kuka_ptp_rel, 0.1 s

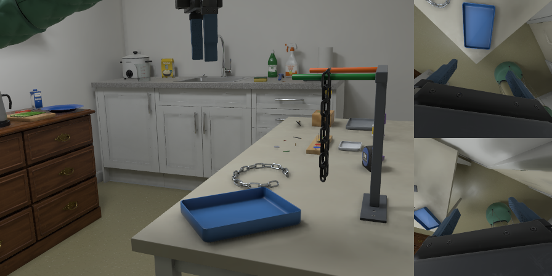R joints 113 8 -96 67 -68 96 -120, 859 140 1198, 0 0 -100, 0 -100 0, 110. L joints 158 84 -135 105 101 -110 20, 588 656 1161, 0 0 -100, 0 -100 0, 110. Torso joints 582. Camera 446 -67 1173, 19 96 -22, 98 -20 -3

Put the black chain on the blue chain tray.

L: PTP_REL {A1 -0.43, A2 -0.38, A3 0.06, A4 0.06, A5 -0.59, A6 1.01, A7 1.01}
L: GRIP(100.0)
